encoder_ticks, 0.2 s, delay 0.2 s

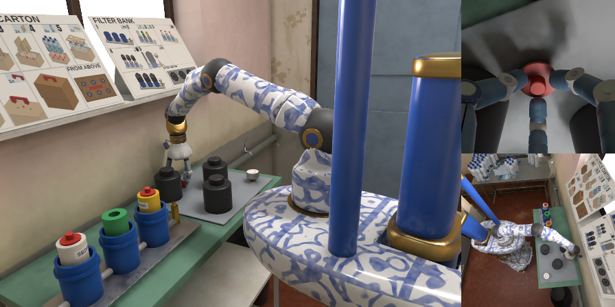R joints 0 64 -13 61 14 56 113, 663 -72 43, 1 -1 -100, -59 -81 1, 24, tips 0 -20 147, 18 10 146, -17 10 146. Torso joints 566. Base. Camera -276 679 541, 64 -70 -32, -75 -66 -5
2047,2775,1896,2742,2203,2686,3332,24,0,-20,147,18,10,146,-17,10,146,566,0,0,2048

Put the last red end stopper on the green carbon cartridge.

2048,2781,1897,2738,2203,2684,3332,22,0,-18,147,16,10,146,-16,9,146,566,0,0,2048
